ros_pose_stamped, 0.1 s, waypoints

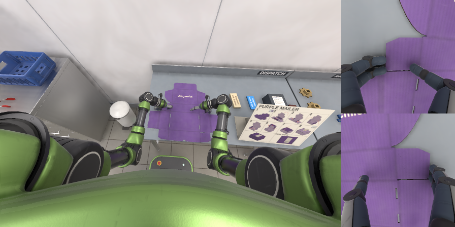R 535 -207 24, 21 10 -97, 2 -99 -10, 126, tips 0 -75 146, 12 74 147, -12 75 146. L 541 84 7, 21 -15 -97, -4 -99 15, 44, tips 0 31 130, 12 -31 131, -12 -30 130. Base. Camera 95 4 829, 44 3 -90, 7 -100 0
right_pose: {position: {x: 0.5354, y: -0.2070, z: 0.0241}, orientation: {x: -0.993, y: -0.007, z: -0.106, w: 0.050}}
right_gripper: {position: 0.1261}
right_thumb: {thumb_x: 0.0000, thumb_y: -0.0749, thumb_z: 0.1456}
right_index: {index_x: 0.0115, index_y: 0.0737, index_z: 0.1467}
right_middle: {middle_x: -0.0115, middle_y: 0.0748, middle_z: 0.1461}
left_pose: {position: {x: 0.5413, y: 0.0841, z: 0.0066}, orientation: {x: 0.991, y: -0.010, z: 0.106, w: 0.077}}
left_gripper: {position: 0.0442}
left_thumb: {thumb_x: 0.0000, thumb_y: 0.0312, thumb_z: 0.1297}
left_index: {index_x: 0.0115, index_y: -0.0306, index_z: 0.1305}
left_middle: {middle_x: -0.0115, middle_y: -0.0297, middle_z: 0.1302}
base: {forward: 0.0000, left: 0.0000, turn_left: 0.000}

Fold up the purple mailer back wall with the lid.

right_pose: {position: {x: 0.5176, y: -0.2072, z: 0.0235}, orientation: {x: -0.993, y: -0.006, z: -0.106, w: 0.052}}
right_index: {index_x: 0.0115, index_y: 0.0736, index_z: 0.1468}
right_middle: {middle_x: -0.0115, middle_y: 0.0719, middle_z: 0.1481}
left_pose: {position: {x: 0.5218, y: 0.0838, z: 0.0039}, orientation: {x: 0.991, y: -0.009, z: 0.103, w: 0.079}}
left_gripper: {position: 0.0451}
left_thumb: {thumb_x: 0.0000, thumb_y: 0.0305, thumb_z: 0.1289}
left_index: {index_x: 0.0115, index_y: -0.0308, index_z: 0.1306}
left_middle: {middle_x: -0.0115, middle_y: -0.0323, middle_z: 0.1327}
